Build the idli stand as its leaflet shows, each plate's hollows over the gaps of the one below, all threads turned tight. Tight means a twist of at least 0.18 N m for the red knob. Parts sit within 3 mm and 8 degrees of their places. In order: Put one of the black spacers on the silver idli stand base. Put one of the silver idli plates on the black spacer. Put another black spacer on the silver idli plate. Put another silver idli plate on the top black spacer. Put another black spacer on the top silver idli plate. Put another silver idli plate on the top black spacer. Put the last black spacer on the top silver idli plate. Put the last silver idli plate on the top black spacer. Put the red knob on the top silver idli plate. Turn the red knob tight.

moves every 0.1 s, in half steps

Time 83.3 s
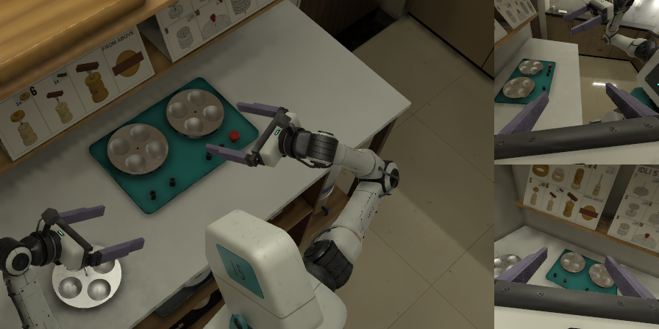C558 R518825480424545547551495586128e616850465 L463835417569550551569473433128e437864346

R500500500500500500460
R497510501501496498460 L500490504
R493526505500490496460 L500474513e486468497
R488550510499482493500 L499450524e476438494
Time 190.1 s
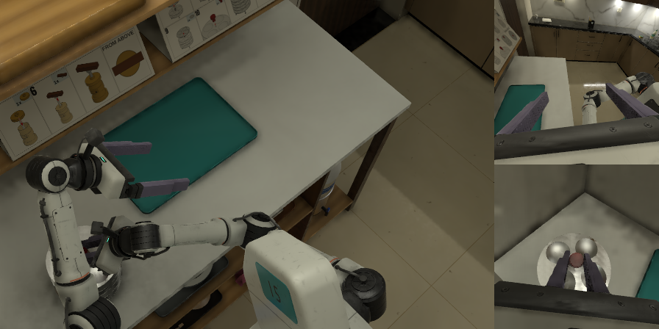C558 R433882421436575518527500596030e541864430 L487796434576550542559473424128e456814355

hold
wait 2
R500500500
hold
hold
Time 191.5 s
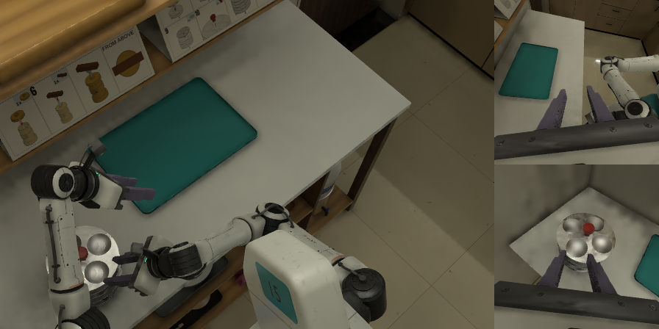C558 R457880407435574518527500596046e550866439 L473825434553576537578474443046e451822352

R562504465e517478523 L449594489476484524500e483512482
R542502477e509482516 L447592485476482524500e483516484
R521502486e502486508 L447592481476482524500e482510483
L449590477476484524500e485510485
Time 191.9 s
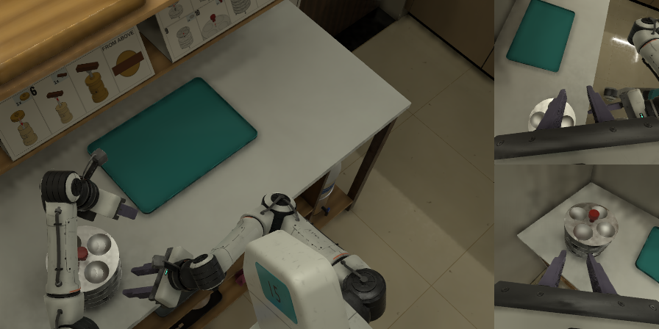C558 R467881402436574518527500596046e553862443 L461846430534590528588480458046e447825348

L446588474476484524500e489518487
L445588471476482524500e490524493
L441582471474482523500e496518498
L434574474476484524500e501510503
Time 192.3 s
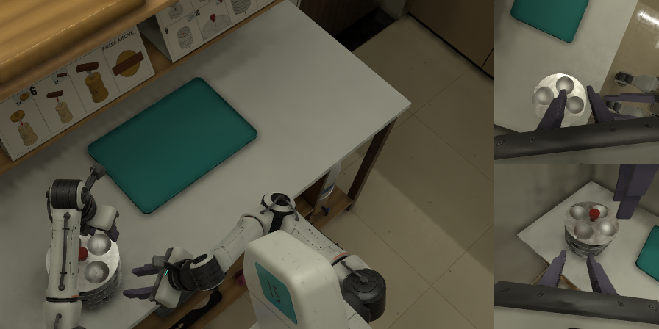C558 R467881402436575518527500596046e553862443 L449865424514598513596490473046e445829347

L433566478479486523500
L435560481482488517500
L458550489487492511500
L484540496
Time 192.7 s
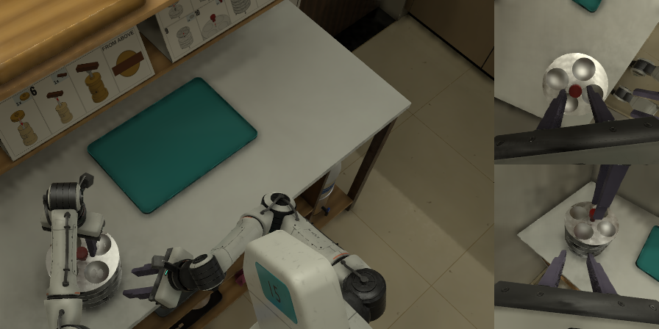C558 R467881402436575518527500596046e553862443 L436879420501600500598499482046e446831349

L498522499
hold
L500500500
hold
hold
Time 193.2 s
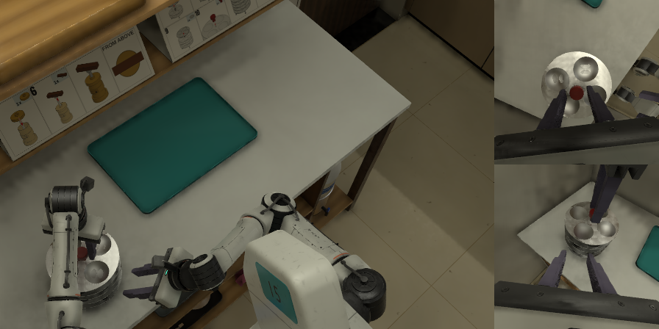C558 R467881402436575518527500596046e553862443 L436882420500600500598500483046e445833348

L500506500
L500510500500498500500
L500508500
hold
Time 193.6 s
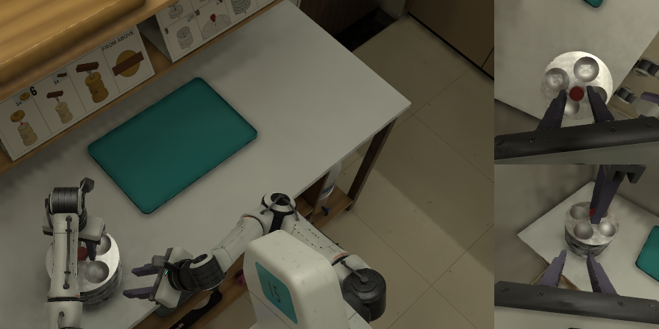C558 R467881402436575518527500596046e553862443 L436883420500600500599500483046e445834348

hold
L500500500500500500460
L500500500500500500460
L500500500500500500460
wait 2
L500500500500500500469
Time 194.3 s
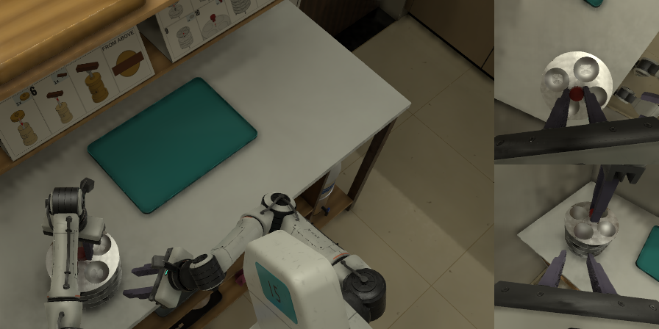C558 R467881402436575518527500596046e553862443 L436883420500600500599500483030e445834348

L500500500500504500500
L500504500500516500500
L500508500500536500500
L500508500500566500500
